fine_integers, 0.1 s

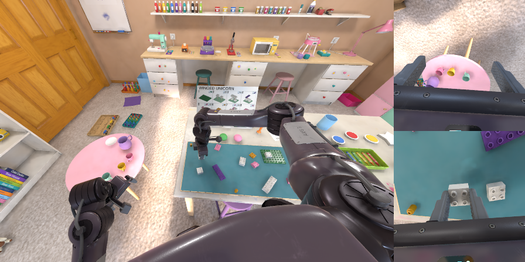R 494 -207 68, 0 0 -100, -97 25 0, 30. L 395 187 157, 27 -3 -96, -56 81 -19, 110. Base. Head -22 48. Camera 128 -29 731, 62 -25 -75, -38 -93 0
49418,-20690,6800,19263,-24798,43,3048,39522,18658,15716,-8798,27460,-1679,11000,0,0,0,-3864,8377

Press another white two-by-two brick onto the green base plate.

47454,-26052,8119,18934,-25045,27,19,39493,18585,15740,-8796,27459,-1654,11000,2,3,-1,-3880,8390
